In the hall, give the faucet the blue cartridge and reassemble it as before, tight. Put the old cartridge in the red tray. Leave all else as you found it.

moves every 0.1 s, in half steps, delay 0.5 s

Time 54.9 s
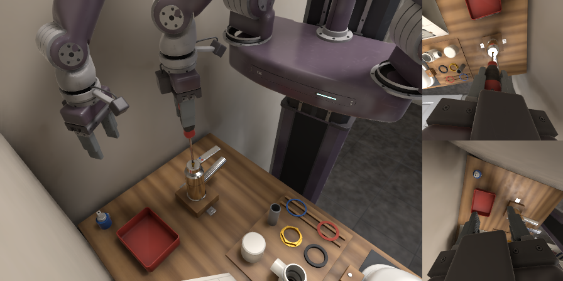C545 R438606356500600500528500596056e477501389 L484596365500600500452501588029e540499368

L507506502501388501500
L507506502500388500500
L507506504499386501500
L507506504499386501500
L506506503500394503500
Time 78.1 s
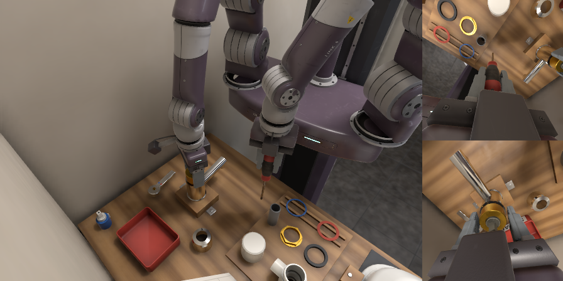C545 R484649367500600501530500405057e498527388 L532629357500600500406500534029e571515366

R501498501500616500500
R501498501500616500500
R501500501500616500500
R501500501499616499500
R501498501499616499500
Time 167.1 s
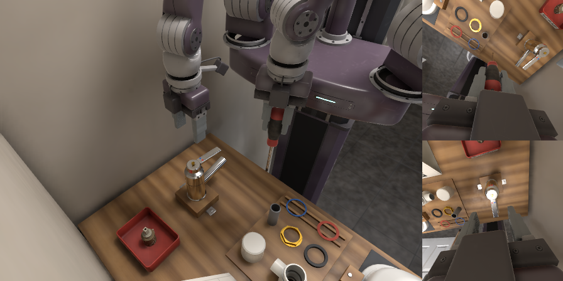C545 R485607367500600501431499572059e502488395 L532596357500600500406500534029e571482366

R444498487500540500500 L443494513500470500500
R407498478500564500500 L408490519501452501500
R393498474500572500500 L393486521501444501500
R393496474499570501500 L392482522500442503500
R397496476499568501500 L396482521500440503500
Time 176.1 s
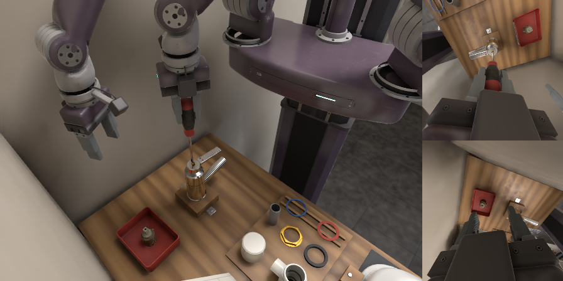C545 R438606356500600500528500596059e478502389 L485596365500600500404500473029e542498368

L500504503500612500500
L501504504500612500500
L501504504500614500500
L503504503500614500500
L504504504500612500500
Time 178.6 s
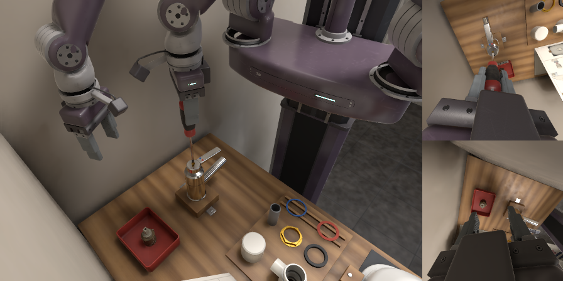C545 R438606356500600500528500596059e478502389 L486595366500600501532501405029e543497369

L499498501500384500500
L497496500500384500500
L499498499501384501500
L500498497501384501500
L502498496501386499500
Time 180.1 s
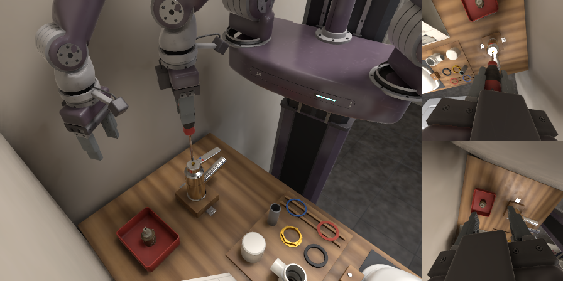C545 R438606356500600500528500596059e478502389 L484594365500600500459500591029e542498368

hold
L503498500500496500500
hold
hold
L506504500500472500500
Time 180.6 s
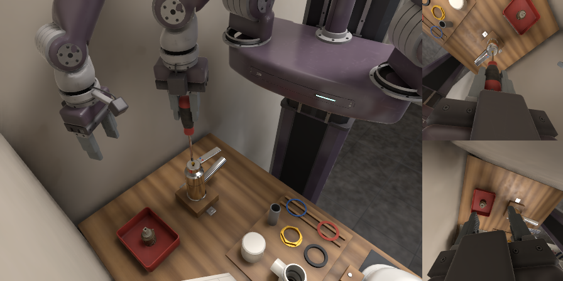C545 R438606356500600500528500596059e478502389 L485594365500600500400500506029e543497368

L508510500500448500500
L507514502500464500500
L504514502500496500500
L503508500499546501500
L501506499499590501500
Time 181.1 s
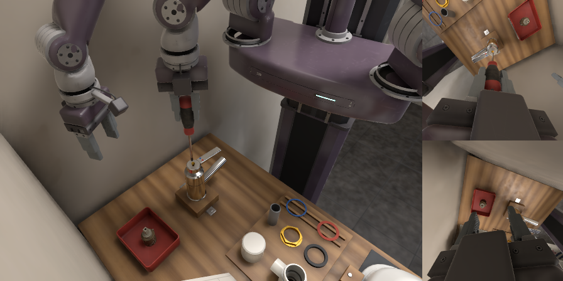C545 R438606356500600500528500596059e478502389 L485594365500600500400500495029e543497368

L499506499500610500500
L497506500499614499500
L500506503497612500500
L500506503499614501500
L501506501499614501500
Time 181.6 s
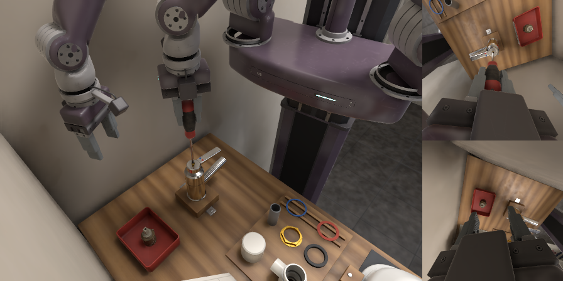C545 R438606356500600500528500596059e478502389 L485596365500600500401500485029e542498368

L503506503500612500500
L501506504499612499500
L503506506497614500500
L504506504499614501500
L506506503500614500500
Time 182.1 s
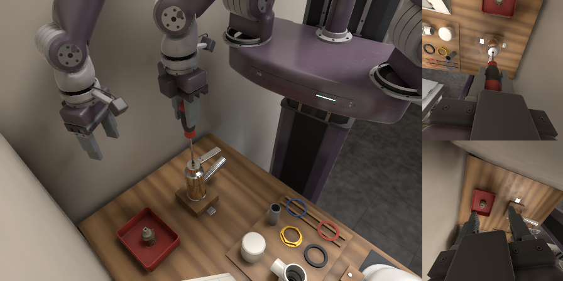C545 R438606356500600500528500596059e478502389 L484596365500600500439500579029e541499368

L506506503500612500500
L507506504497612500500
L508506503497614500500
L508506500500614500500
L508506500500614500500
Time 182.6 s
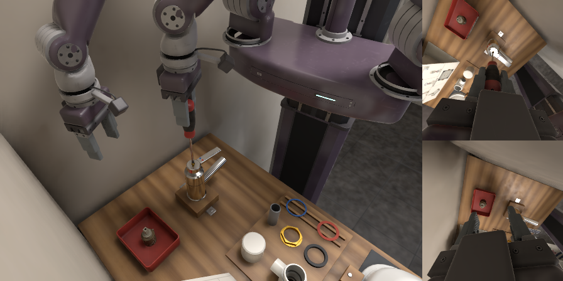C545 R438606356500600500528500596059e478502389 L484597366500600500540500592029e541499369

L508506500499612499500
L507506499499612499500
L509506497499614499500
L509506497499614501500
L507504496499606501500
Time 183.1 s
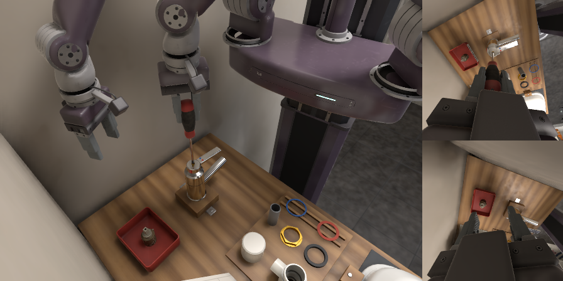C545 R438606356500600500528500596059e478502389 L485597367499600500600501509029e542499369

L506492497499564499500
L504480499499516499500
L503482500500456500500
L501490504501408501500
L501496504501388501500
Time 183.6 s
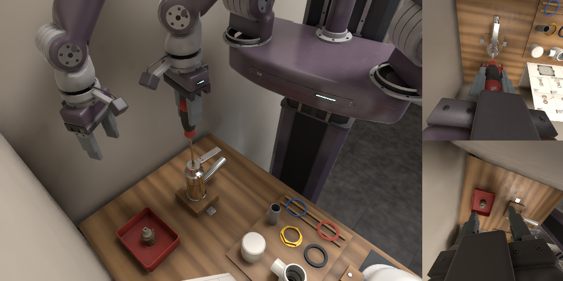C545 R438606356500600500528500596059e478502389 L486597367499600500555500417029e543498369

L498498504500384500500
L497498503500386500500
L497498500500386500500
L499498499501384501500
L499498499501384501500
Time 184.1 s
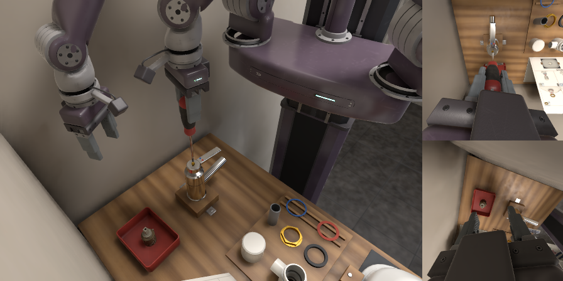C545 R438606356500600500528500596059e478502389 L486594367500600500562500422029e544497369

L500498497501384501500
L500498497500384500500
L500498497501386499500
L502498496501386501500
L503498494501384501500
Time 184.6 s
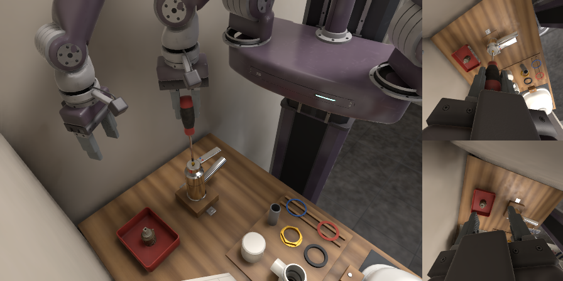C545 R438606356500600500528500596059e478502389 L484594367500600500598501521029e543497369

L504498496501384501500
L504498496501386501500
L507498496500386500500
L509498497500384500500
L507498499501384501500
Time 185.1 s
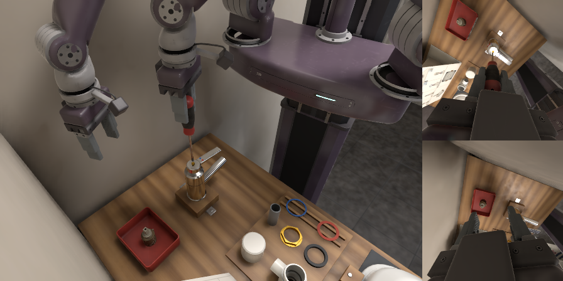C545 R438606356500600500528500596059e478502389 L484594366500600500525500597029e542498369

L507498499501386501500
L507498499501392501500
L506498500501434501500
L504498502500478500500
hold
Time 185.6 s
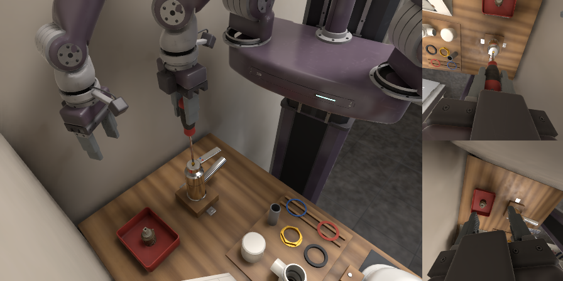C545 R438606356500600500528500596059e478502389 L484594365500600499424501565029e542498368

hold
L506500503500472500500
L507506504500448500500
L506512503501464501500
L504514502501496501500
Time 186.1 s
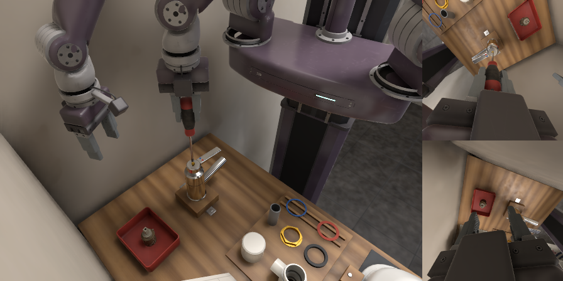C545 R438606356500600500528500596059e478502389 L485594365500600500400500496029e543497368

L501508501500546500500
L500502500499590499500
L500504500500608500500
L500504500500612500500
L500504503499612499500
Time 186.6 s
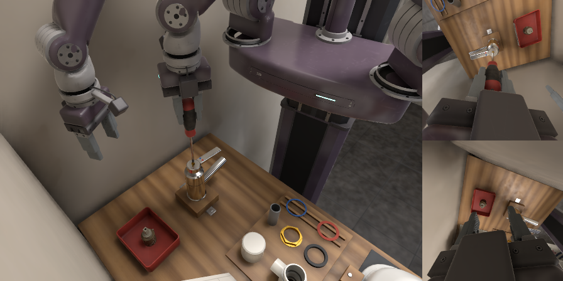C545 R438606356500600500528500596059e478502389 L486596365500600500404500472029e543498368

L501504504499614499500
L501504504500614500500
L503504503500612500500
L503504506500612500500
L503504506499614499500
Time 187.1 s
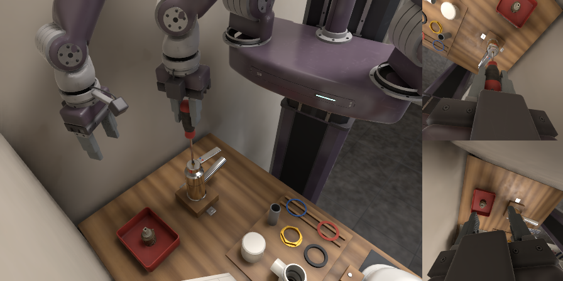C545 R438606356500600500528500596059e478502389 L485597365500600500411500546029e542499368

L504504504499614499500
L506504503500612500500
L507504504500612500500
L507504504499612499500
L508504503499614499500
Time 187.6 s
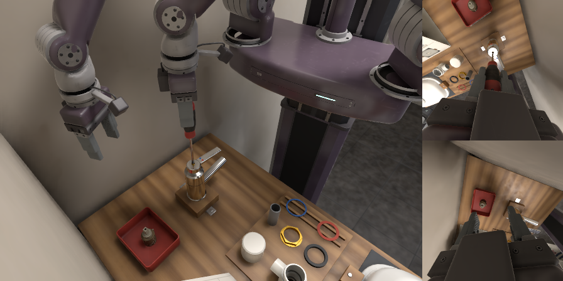C545 R438606356500600500528500596059e478502389 L484597366499600500498500600029e541499369

L508504503500614500500
L508504500500612500500
L508504500499612499500
L508504500499612499500
L509504497499614499500
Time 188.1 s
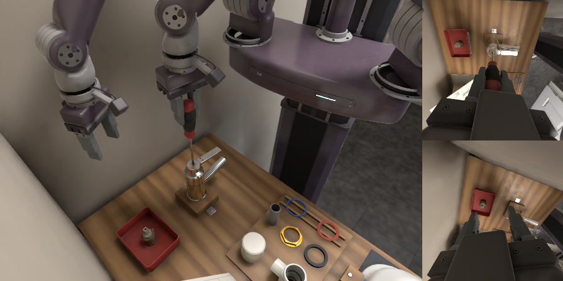C545 R438606356500600500528500596059e478502389 L484597367499600499587501550029e542499369

L509504497500614500500
L509502497500604500500
L507490499499564499500
L506478500500516497500
L501480501501456499500
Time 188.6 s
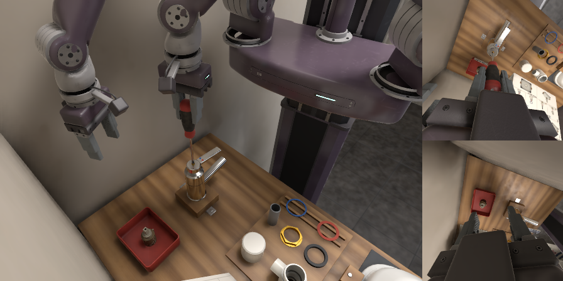C545 R438606356500600500528500596059e478502389 L485597367499600500585500448029e542498369

L500492503501408501500
L500498503501390501500
L500498503500386500500
L499498501500384500500
L499498501500384500500
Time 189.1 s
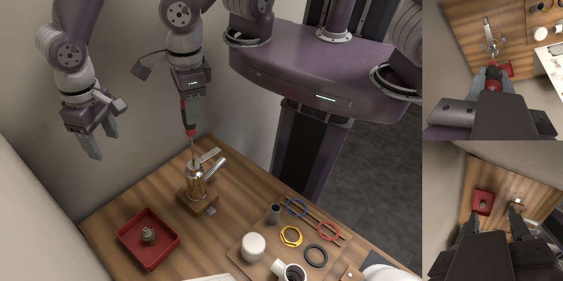C545 R438606356500600500528500596059e478502389 L486595367500600500532500405029e543497369

L499498501500386500500
L499498499501386501500
L499498499501384501500
L500498497500384500500
L502498496500384500500
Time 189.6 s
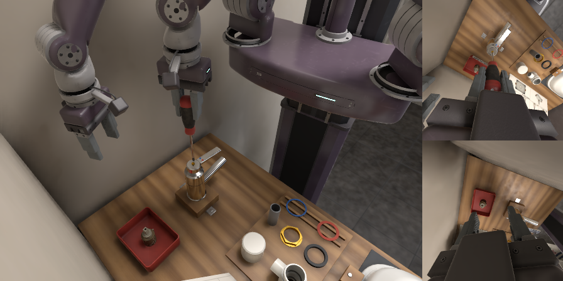C545 R438606356500600500528500596059e478502389 L485594367500600500597500477029e543497369

L502498496501384501500
L502498496501384501500
L504498496501384501500
L506496495500384500500
L507496496500386500500
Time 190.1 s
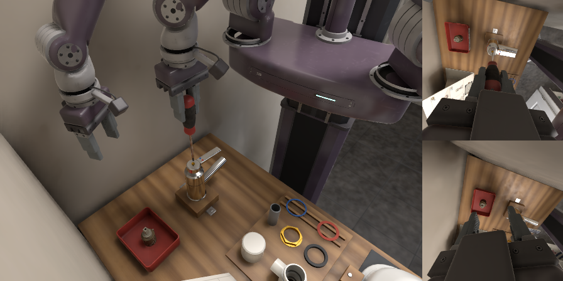C545 R438606356500600500528500596059e478502389 L484594367500600500564500577029e542498369

L506498497501384501500
L507498499501384501500
L507498499501384501500
L508498500501394501500
L507498502500434500500
